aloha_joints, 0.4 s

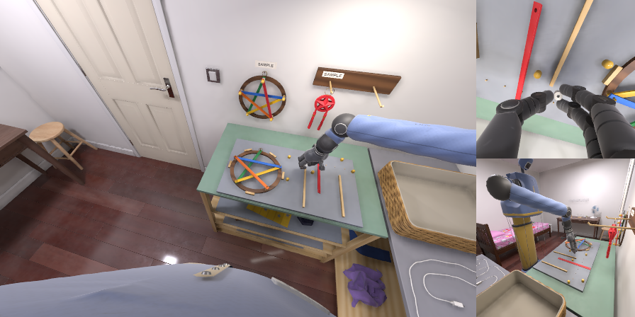R joints 80 40 -105 99 -58 -23 36, 803 -193 93, 28 5 -96, -32 95 -4, 6, tips 0 -15 177, 15 16 178, -15 12 178. Torso joints 877. Base. Camera 131 14 886, 60 17 -78, 27 -96 0
[1.395, 0.692, -1.837, 1.735, -1.012, -0.408, 0.632, 0.04, 0.000, -0.015, 0.177, 0.015, 0.016, 0.178, -0.015, 0.012, 0.178, 0.877, 0.000, 0.000, 0.000]

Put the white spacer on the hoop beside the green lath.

[1.351, 0.787, -1.761, 1.673, -0.997, -0.173, 0.693, 0.04, 0.000, -0.015, 0.176, 0.015, 0.016, 0.178, -0.015, 0.012, 0.178, 0.877, 0.000, 0.000, 0.000]
